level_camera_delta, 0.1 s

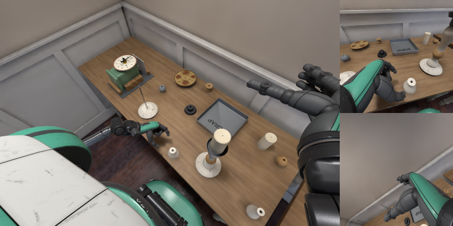R 185 217 201, -32 24 92, 95 11 30, 96, tips 15 -12 123, 21 106 124, 4 106 125, -13 107 122, -28 104 102. L -92 692 287, 44 82 -38, -65 0 -76, 40, tips 15 -9 124, 15 -84 125, 6 -44 74, -10 -40 66, -21 -39 60. Base. Camera 794, -7 84 53, 100 8 0

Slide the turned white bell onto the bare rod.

R500500500 L509510493500500500497t500497500i500503500m500500499r500500500l500500500 B500500500
